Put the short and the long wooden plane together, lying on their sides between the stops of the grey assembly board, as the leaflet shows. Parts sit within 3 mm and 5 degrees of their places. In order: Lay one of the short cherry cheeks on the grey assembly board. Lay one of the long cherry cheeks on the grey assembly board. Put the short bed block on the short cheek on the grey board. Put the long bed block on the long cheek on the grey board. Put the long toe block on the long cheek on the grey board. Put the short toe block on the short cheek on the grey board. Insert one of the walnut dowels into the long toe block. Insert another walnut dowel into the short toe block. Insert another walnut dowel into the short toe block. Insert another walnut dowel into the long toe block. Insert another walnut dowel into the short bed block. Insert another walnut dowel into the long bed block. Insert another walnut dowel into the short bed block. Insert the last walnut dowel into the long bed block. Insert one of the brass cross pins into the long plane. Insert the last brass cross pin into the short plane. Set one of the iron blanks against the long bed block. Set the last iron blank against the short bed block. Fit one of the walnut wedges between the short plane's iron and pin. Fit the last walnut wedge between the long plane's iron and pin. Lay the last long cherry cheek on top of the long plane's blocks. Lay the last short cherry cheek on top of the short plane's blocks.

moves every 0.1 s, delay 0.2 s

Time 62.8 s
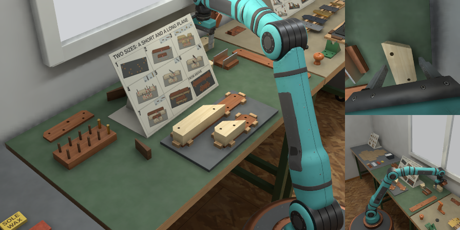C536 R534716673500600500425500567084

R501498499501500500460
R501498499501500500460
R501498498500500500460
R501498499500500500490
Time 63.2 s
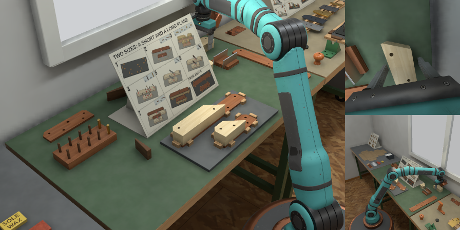C536 R534716673500600500425500567058

R501498499500500500490
R501498499500500500490
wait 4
R501489497
R503480494
R509471483
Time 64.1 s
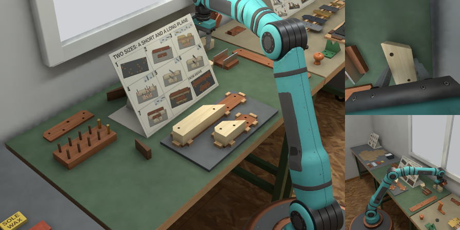C536 R534716673500600500425500567055

R515468471
R521468459
R523469452
R524474449
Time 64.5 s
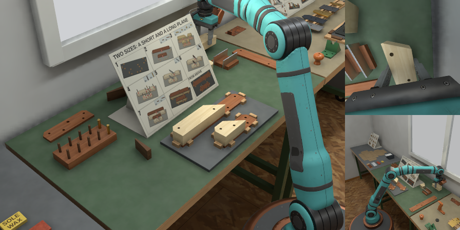C536 R537706666500600500425500567055

R524477448
R523481446
R522484444
R520488443
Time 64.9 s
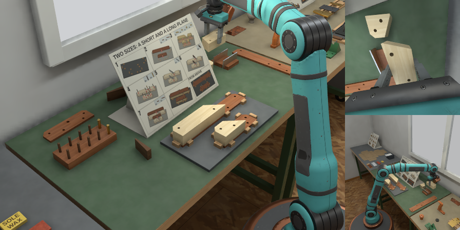C536 R546697648500600500425500567055

R519492442
R517496442
R516499441
R514501441
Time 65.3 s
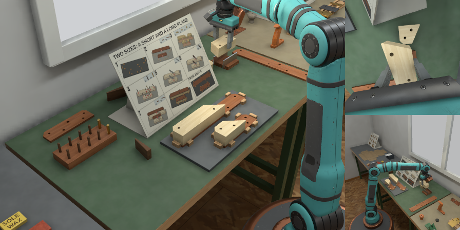C536 R553694627500600500425500567055

R513503440
R510504440
R507504440
R503505439
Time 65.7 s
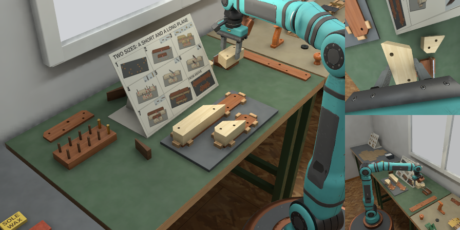C536 R558695605500600500425500567055

R500505439
R495505440
R490506442
R488510447
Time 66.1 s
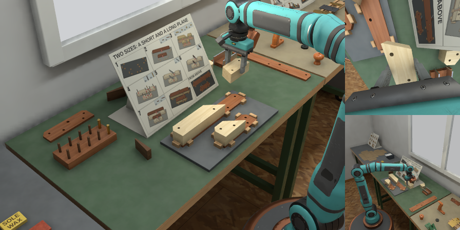C536 R559698582500600501425500567055

R489514455
R493516470
R496516484
R498511495
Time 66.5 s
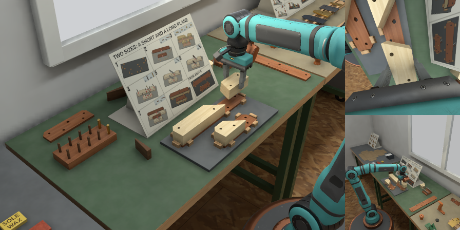C536 R555703564501600500425500567055

hold
hold
hold
hold
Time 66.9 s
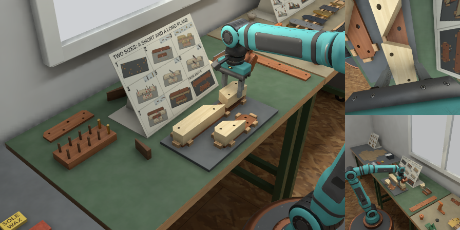C536 R554707562500600500425500567055

hold
R501499500
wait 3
R501501499
R501503499
R501505499
R500505500
R500505500
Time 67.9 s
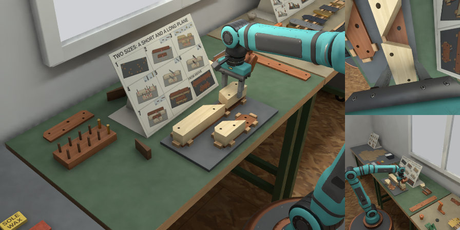C536 R554708562500600500425500567055

R500504499
R501503499
R501502499
hold
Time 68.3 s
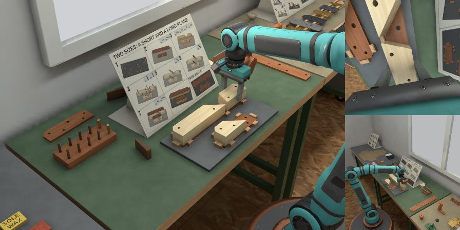C536 R554710562500600500425500567055

hold
hold
hold
R501500499500500500512
hold
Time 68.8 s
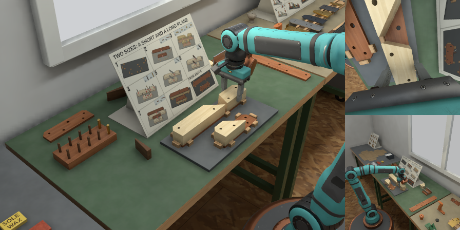C536 R554711562500600500425500567055

hold
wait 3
R501489500
R501479501
R503471506
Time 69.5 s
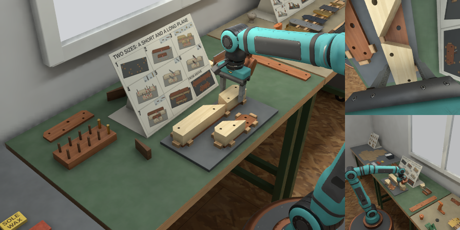C536 R554710562500600500425500567067

R506472514
R511478530
R516485545500498500500
R518490555498490501500
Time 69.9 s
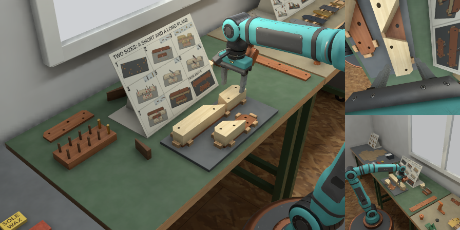C536 R556700567500600500425500567067

R518492559496481502507
R513494561494471504500
R508496561493465504500
R501497561492462503500
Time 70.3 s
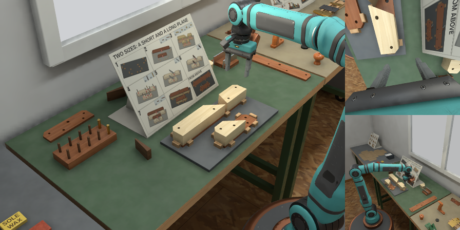C536 R562697588498600495413501549074

R495498559491462502500
R487499558491462501500
R482500556491462500500
R476500549492464499500
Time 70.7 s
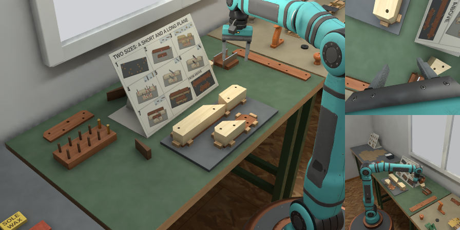C536 R560697611500598482400500502074

R472499540492467498500
R467498525493470498500
R463498512494473497500
R460501499495477497500
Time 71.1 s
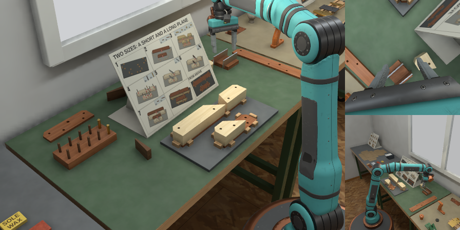C536 R550697627511596474409500459074

R462506493496482497500
R473512492498488499500
R486514495
R496510497
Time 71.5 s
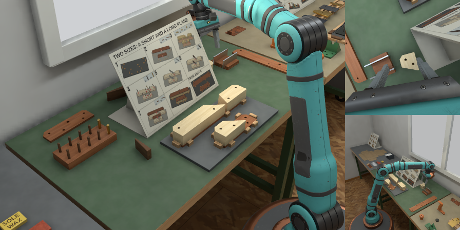C536 R536699627522594473422500438074

hold
R500500499
R500499499500500500500
hold
